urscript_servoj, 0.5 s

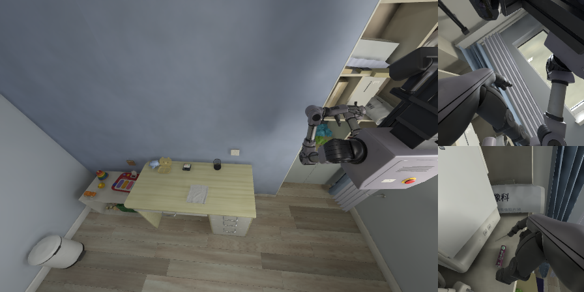R joints 42 6 64 -33 -70 110, 723 -431 1226, 70 0 -71, -7 -99 -7, 50, tips 15 2 124, 24 91 125, 5 43 74, -11 40 66, -27 37 60. L joints 29 -9 139 97 -96 -11, 322 -24 1478, -18 -82 -55, 13 53 -84, 96, tips 15 12 123, 26 -104 125, 5 -107 125, -16 -107 122, -39 -101 104. Torso joints 676. Base. Camera -433 776 2035, 70 2 -71, 0 -100 -3
servoj([0.7388, 0.1058, 1.1215, -0.5762, -1.2195, 1.9145]) # right
rq_move(123) # right
set_thumb([0.015, 0.002, 0.124]) # right
set_index([0.024, 0.091, 0.125]) # right
set_middle([0.005, 0.043, 0.074]) # right
set_ring([-0.011, 0.040, 0.066]) # right
set_little([-0.027, 0.037, 0.060]) # right
servoj([0.5010, -0.1646, 2.4253, 1.7003, -1.6732, -0.1961]) # left
rq_move(0) # left
set_thumb([0.015, 0.012, 0.123]) # left
set_index([0.026, -0.104, 0.125]) # left
set_middle([0.005, -0.107, 0.125]) # left
set_ring([-0.016, -0.107, 0.122]) # left
set_little([-0.039, -0.101, 0.104]) # left
set_torso([0.676])
set_base([0.000, 0.000, 0.0000])

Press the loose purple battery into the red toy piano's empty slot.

servoj([0.7823, 0.0980, 1.0184, -0.6002, -1.1775, 1.9415]) # right
rq_move(139) # right
set_thumb([0.015, 0.006, 0.124]) # right
set_index([0.024, 0.086, 0.125]) # right
set_middle([0.005, 0.044, 0.075]) # right
set_thumb([0.015, 0.013, 0.123]) # left
set_index([0.026, -0.106, 0.125]) # left
set_little([-0.040, -0.102, 0.104]) # left
